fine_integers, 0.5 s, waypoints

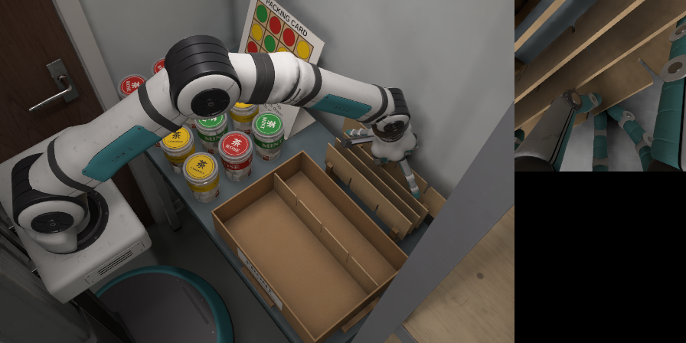R 754 -225 174, 33 0 -94, 94 1 33, 15, tips 0 -11 147, 113 -37 129, 10 15 147, -10 15 147, -111 -36 129. Base. Camera 121 -552 1155, 30 43 -85, 80 -60 -2
75390,-22517,17388,20255,20424,3437,1509,0,-1093,14653,11280,-3664,12922,1033,1454,14667,-1034,1457,14670,-11131,-3640,12937,0,0,0

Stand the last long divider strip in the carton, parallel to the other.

75394,-22519,17387,20254,20425,3434,0,0,99,14048,11358,-3753,12845,683,801,14329,-687,795,14329,-11161,-3657,12903,-15,14,0
